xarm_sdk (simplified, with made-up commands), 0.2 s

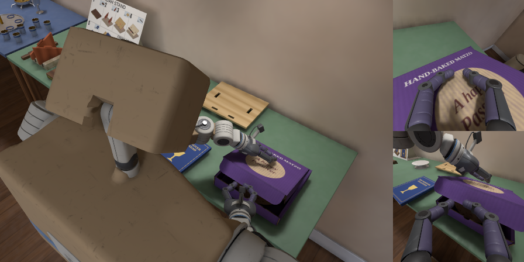R 380 -58 928, 83 45 -34, 48 -88 0, 16, tips 0 -16 146, 0 16 147. L 586 -70 893, 56 -59 -59, -57 -78 24, 16, tips 0 16 146, 0 -16 146. Base. Camera -176 -277 1771, 57 41 -72, 60 -80 2
right.set_servo_cartesian([379.6, -57.5, 928.1, 179.5, -69.9, 29.0])
right.set_gripper_position(105)
right.move_thumb(0.0, -16.3, 145.9)
right.move_index(0.0, 15.8, 146.7)
left.set_servo_cartesian([585.8, -70.3, 893.5, 158.0, -50.8, -18.9])
left.set_gripper_position(106)
left.move_thumb(0.0, 16.3, 145.8)
left.move_index(0.0, -15.9, 146.3)
base.move(0.0, 0.0, 0.0)

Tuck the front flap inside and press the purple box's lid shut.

right.set_servo_cartesian([387.1, -57.6, 917.1, 179.3, -69.9, 29.2])
right.set_gripper_position(108)
right.move_thumb(0.0, -16.6, 146.0)
right.move_index(0.0, 15.6, 146.8)
left.set_servo_cartesian([582.8, -69.9, 885.6, 158.4, -50.7, -19.4])
left.set_gripper_position(107)
left.move_thumb(0.0, 16.8, 145.7)
left.move_index(0.0, -16.2, 146.4)
